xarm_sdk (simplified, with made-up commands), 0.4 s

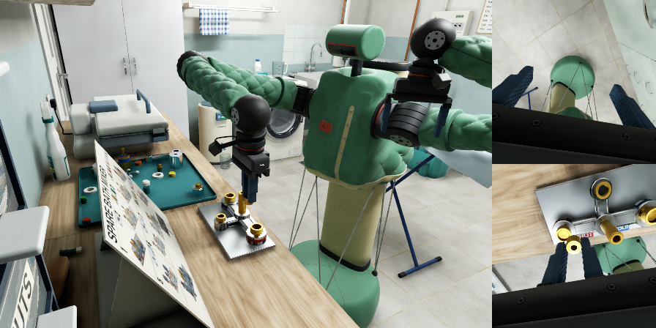R 751 136 995, -1 0 -100, -29 -96 0, 21. L 416 362 1157, -1 0 -100, 50 -86 0, 110. Base. Camera 1226 623 1384, -63 -66 -41, -73 68 2
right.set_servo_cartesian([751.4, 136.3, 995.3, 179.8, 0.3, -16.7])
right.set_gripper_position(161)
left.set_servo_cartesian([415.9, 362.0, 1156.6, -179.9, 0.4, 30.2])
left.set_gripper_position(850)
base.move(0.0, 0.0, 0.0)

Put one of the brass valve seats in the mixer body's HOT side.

right.set_servo_cartesian([750.4, 165.5, 955.9, 180.0, 0.2, -16.7])
right.set_gripper_position(0)
left.set_servo_cartesian([416.3, 361.3, 1156.7, -179.8, 0.3, 30.2])
